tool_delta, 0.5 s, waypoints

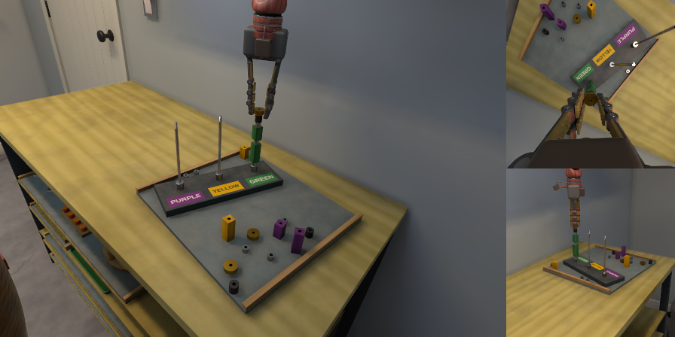R 38 278 707, 0 100 -1, -99 0 17, 26. Base. Camera 496, 4 54 84, 100 -8 0

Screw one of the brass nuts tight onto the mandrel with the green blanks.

R500499501500500519515 B500500500
